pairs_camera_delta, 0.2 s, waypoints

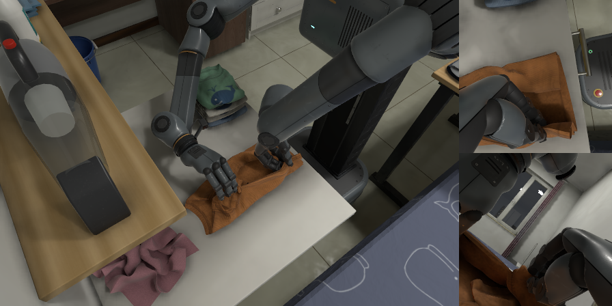R -3 88 790, 48 83 26, 46 1 -89, 0, tips 17 43 121, 24 57 124, 6 56 124, -13 53 121. L 149 23 857, 58 65 49, 70 -9 -70, 0, tips 16 -38 125, 24 -53 126, 6 -51 126, -13 -47 121. Base. Camera 1496, 0 -57 -82

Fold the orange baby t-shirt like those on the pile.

R: position x=-1 y=+1 z=+6 rotation rx=+0.1 ry=-0.1 rz=+0.0 thumb thumb_x=+1 thumb_y=+10 thumb_z=-4 index index_x=-1 index_y=-8 index_z=-3 middle middle_x=+0 middle_y=-3 middle_z=-1 ring ring_x=+0 ring_y=+1 ring_z=+0 | L: position x=-1 y=+2 z=+5 rotation rx=+0.0 ry=-0.1 rz=+0.0 grip=+1 thumb thumb_x=+3 thumb_y=-25 thumb_z=-9 index index_x=-1 index_y=+15 index_z=-6 middle middle_x=+0 middle_y=+8 middle_z=-4 ring ring_x=+0 ring_y=+0 ring_z=+0 | base forward=+0 left=+0 turn_left=+0.0
